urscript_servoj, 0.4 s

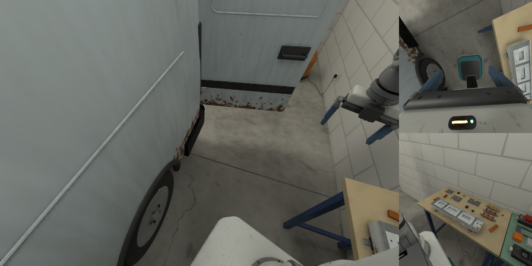R joints -6 6 105 0 69 6, 497 44 363, 0 0 -100, -1 -100 0, 110. Torso joints 572. Base. Head 37 52. Camera -16 196 747, 49 38 -78, 60 -80 0
servoj([-0.1019, 0.1083, 1.8360, -0.0014, 1.1978, 0.1099])
rq_move(0)
set_torso([0.572])
set_base([0.000, 0.000, 0.0000])
set_head([0.6495, 0.9010])

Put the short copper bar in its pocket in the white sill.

servoj([-0.0983, 0.1089, 1.8356, -0.0007, 1.1975, 0.1069])
set_base([0.020, 0.004, -0.2400])
